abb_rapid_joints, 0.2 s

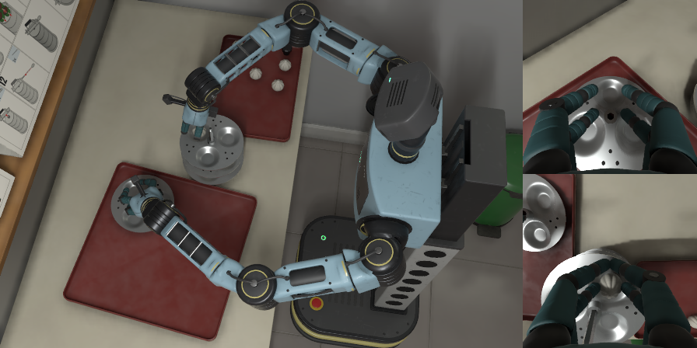R joints 95 32 -95 83 -95 81 -37, 576 -144 887, 19 -1 -98, -2 -100 0, 0, tips 19 -6 130, 19 7 130, -19 23 131, -19 -21 131. L joints 72 22 -82 57 -89 36 -112, 698 42 818, 50 -55 -67, -74 -68 0, 29, tips 19 22 131, 19 -23 131, -19 -23 131, -19 23 131. Torso joints 609. Base. Camera 305 699 2390, 4 -44 -90, -99 -14 3
T_ROB_R: MoveAbsJ [94.8,32.4,-95.2,83.2,-94.5,81.2,-37.3], vmax, fine, tool0;
T_ROB_R: g_MoveTo 0.0;
T_ROB_R: Set_thumb [18.6,-6.3,130.4];
T_ROB_R: Set_index [18.6,6.8,130.3];
T_ROB_R: Set_middle [-18.6,23.0,131.3];
T_ROB_R: Set_ring [-18.6,-20.9,131.0];
T_ROB_L: MoveAbsJ [71.8,21.9,-81.9,56.9,-88.7,35.6,-111.7], vmax, fine, tool0;
T_ROB_L: g_MoveTo 28.8;
T_ROB_L: Set_thumb [18.6,22.3,131.1];
T_ROB_L: Set_index [18.6,-22.6,131.4];
T_ROB_L: Set_middle [-18.6,-22.7,130.7];
T_ROB_L: Set_ring [-18.6,22.8,131.0];
Set_torso [608.7];
Set_base [0.0,0.0,0.0];

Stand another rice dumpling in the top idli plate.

T_ROB_R: MoveAbsJ [94.5,32.3,-95.3,83.1,-94.7,81.0,-37.3], vmax, fine, tool0;
T_ROB_R: g_MoveTo 0.2;
T_ROB_R: Set_thumb [18.6,-10.3,130.4];
T_ROB_R: Set_index [18.6,9.8,130.3];
T_ROB_R: Set_middle [-18.6,20.0,130.3];
T_ROB_R: Set_ring [-18.6,-18.9,130.0];
T_ROB_L: Set_thumb [18.6,22.1,131.3];
T_ROB_L: Set_index [18.6,-22.1,131.3];
T_ROB_L: Set_ring [-18.6,23.1,131.8];
Set_base [-0.2,-0.1,0.0];
